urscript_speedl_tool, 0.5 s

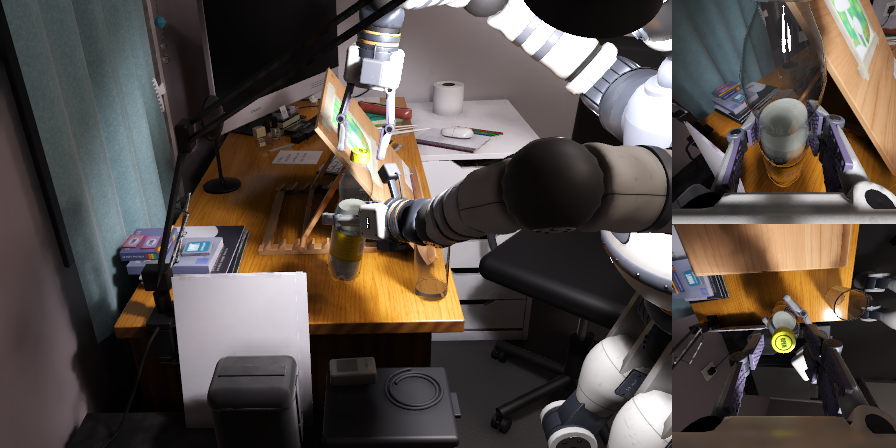R 28 316 896, -17 98 -4, 97 16 -15, 52. L -3 449 899, -56 32 77, 83 17 53, 55. Camera 608, -2 46 89, 100 5 0

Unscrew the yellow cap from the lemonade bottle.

speedl(in_tool([0.000, -0.001, 0.011, 0.00, 0.00, 0.00]), a=5) # right
rq_move(209) # right
speedl(in_tool([0.000, 0.000, 0.000, 0.00, 0.00, 0.00]), a=5) # left
rq_move(157) # left
